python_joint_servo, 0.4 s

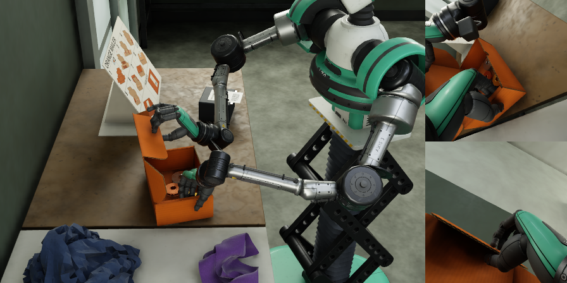R joints 68 23 -103 87 -59 -89 117, 602 -31 225, 100 -4 -8, 8 0 100, 10, tips 15 15 124, 20 38 110, 5 41 107, -9 36 100, -28 78 110. L joints 45 35 -43 84 81 -73 -76, 520 115 55, 26 -4 -97, 16 99 0, 4, tips 15 -36 124, 20 -55 125, 4 -54 125, -13 -53 122, -28 -53 109. Torso joints 331. Base. Camera 853 1193 1011, -27 -78 -56, -95 33 1
right.servo_j([1.192, 0.409, -1.793, 1.524, -1.023, -1.551, 2.049])
right.gripper.move(0.010)
right.move_thumb(0.015, 0.015, 0.124)
right.move_index(0.020, 0.038, 0.110)
right.move_middle(0.005, 0.041, 0.107)
right.move_ring(-0.009, 0.036, 0.100)
right.move_little(-0.028, 0.078, 0.110)
left.servo_j([0.780, 0.605, -0.753, 1.473, 1.418, -1.267, -1.333])
left.gripper.move(0.004)
left.move_thumb(0.015, -0.036, 0.124)
left.move_index(0.020, -0.055, 0.125)
left.move_middle(0.004, -0.054, 0.125)
left.move_ring(-0.013, -0.053, 0.122)
left.move_little(-0.028, -0.053, 0.109)
torso.move(0.331)
base.move(0.000, 0.000, 0.000)

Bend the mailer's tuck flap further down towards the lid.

right.servo_j([1.189, 0.407, -1.793, 1.515, -1.026, -1.549, 2.055])
right.gripper.move(0.008)
right.move_thumb(0.015, 0.015, 0.125)
right.move_index(0.020, 0.036, 0.108)
right.move_middle(0.005, 0.040, 0.107)
right.move_ring(-0.008, 0.032, 0.095)
left.servo_j([0.781, 0.603, -0.753, 1.470, 1.418, -1.267, -1.334])
left.gripper.move(0.000)
left.move_thumb(0.017, -0.061, 0.113)
left.move_index(0.020, -0.041, 0.120)
left.move_middle(0.004, -0.050, 0.122)
left.move_ring(-0.012, -0.047, 0.119)
left.move_little(-0.028, -0.052, 0.109)
